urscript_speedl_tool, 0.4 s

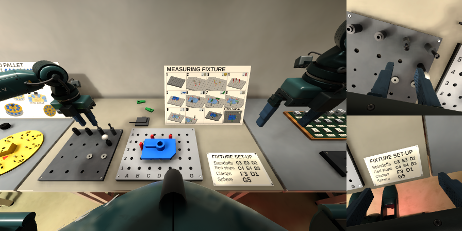R 306 237 221, 0 100 1, 100 0 0, 110. L -349 352 322, 1 100 0, 100 -1 3, 36. Base. Head 0 44. Camera 479, 0 69 72, 100 0 0

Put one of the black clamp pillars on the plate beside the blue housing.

speedl(in_tool([0.000, 0.000, 0.000, 0.00, 0.00, 0.00]), a=5) # right
rq_move(0) # right
speedl(in_tool([0.063, -0.205, 0.040, 0.00, 0.00, -0.78]), a=5) # left
rq_move(172) # left
set_base([0.000, 0.000, 0.000])
set_head([0.00, 0.00])
